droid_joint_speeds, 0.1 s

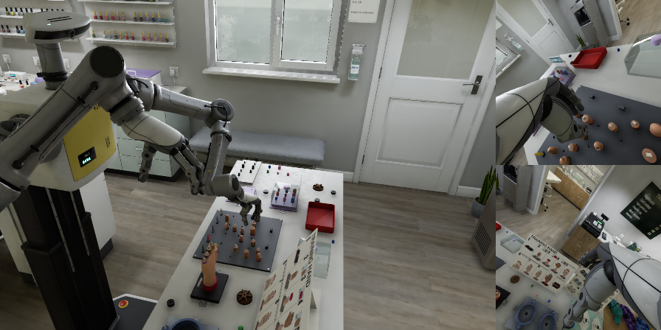R joints 69 75 -25 117 -100 102 -128, 514 -259 573, 0 0 -100, 100 0 0, 104, tips 9 -10 133, 25 112 135, 7 113 135, -11 113 131. L joints 57 47 -95 110 35 -94 147, 571 240 92, -1 -1 -100, -53 -85 1, 27, tips 15 -29 134, 25 -72 135, 6 -72 135, -11 -43 71. Torso joints 886. Base. Camera 811 -812 951, -20 85 -49, 97 24 1

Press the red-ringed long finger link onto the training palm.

[-0.01, 0.00, 0.00, 0.00, 0.00, 0.00, 0.00, 0.00, 0.000, 0.000, 0.000, 0.000, 0.000, 0.000, 0.000, 0.000, 0.000, 0.000, 0.000, 0.000, -0.10, -0.02, 0.02, -0.23, 0.00, 0.08, 0.02, 0.74, 0.000, 0.000, 0.000, 0.000, 0.000, 0.000, 0.000, 0.000, 0.000, 0.000, 0.000, 0.000, 0.002, 0.000, 0.000, 0.00]
